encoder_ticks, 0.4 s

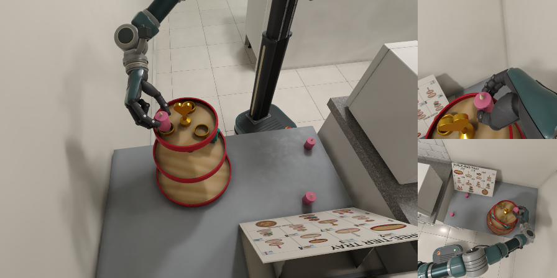R joints -12 105 -66 42 -123 -53 -39, 326 -814 1126, 67 36 -65, 47 -88 0, 31, tips 15 24 124, 24 69 125, 7 69 125, -10 43 56, -22 42 51. Torso joints 804. Base. Camera 740 -886 1579, -51 27 -81, 50 87 -3
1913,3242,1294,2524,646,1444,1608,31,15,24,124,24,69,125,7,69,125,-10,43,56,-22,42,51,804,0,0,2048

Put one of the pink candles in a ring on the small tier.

1923,3252,1282,2550,659,1451,1591,16,16,35,122,23,64,124,7,64,123,-10,43,55,-21,41,51,804,0,0,2048
